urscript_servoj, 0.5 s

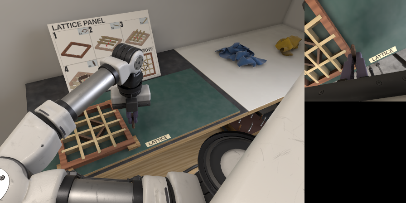R joints -52 98 76 129 75 96 -42, 587 -84 81, 0 -1 -100, -60 -80 1, 7. Torso joints 582. Camera 233 204 567, 51 -55 -67, -72 -69 2
servoj([-0.9139, 1.7039, 1.3237, 2.2597, 1.3077, 1.6671, -0.7292])
rq_move(239)
set_torso([0.582])

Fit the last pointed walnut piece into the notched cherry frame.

servoj([-0.9922, 1.6377, 1.3776, 2.0054, 1.4240, 1.7173, -0.0634])
rq_move(255)
